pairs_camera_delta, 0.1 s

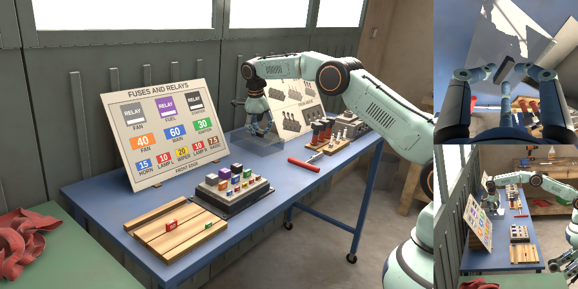R 166 -55 1310, 12 86 49, 75 -40 52, 36, tips 0 -26 147, 23 13 146, -22 13 146. Base. Camera 507, 4 -92 -38

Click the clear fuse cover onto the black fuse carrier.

position x=+0 y=+0 z=+0 rotation rx=+0.0 ry=+0.0 rz=+0.0 grip=-5 thumb thumb_x=+0 thumb_y=+5 thumb_z=+0 index index_x=-4 index_y=-2 index_z=+0 middle middle_x=+3 middle_y=-2 middle_z=+0 | base forward=+0 left=+0 turn_left=+0.0
